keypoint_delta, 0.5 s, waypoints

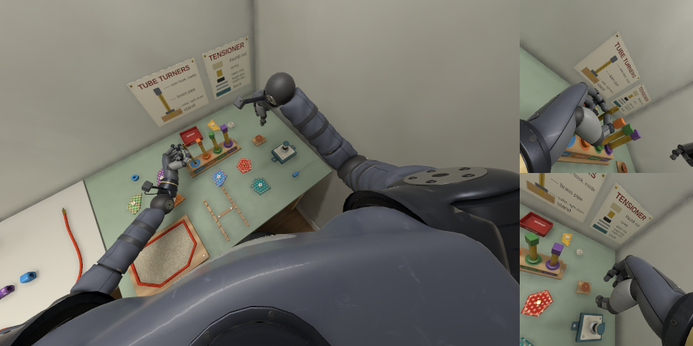R 1 486 459, 0 100 0, -33 0 94, 20, tips 15 23 124, 15 71 126, 6 43 74, -10 40 66, -22 39 59. L -276 554 371, 69 -7 72, 73 0 -69, 0, tips 18 -36 107, 19 -56 107, 6 -44 64, -10 -42 58, -22 -41 52. Base. Camera 1499, 0 90 43, 100 0 0

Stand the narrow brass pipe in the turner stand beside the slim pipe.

R499500500t500501500i500500500m500500500r500500500l500500500 L499521500500491499500491498t500497499i501504498m500500500r501501501l500500500 B500500499
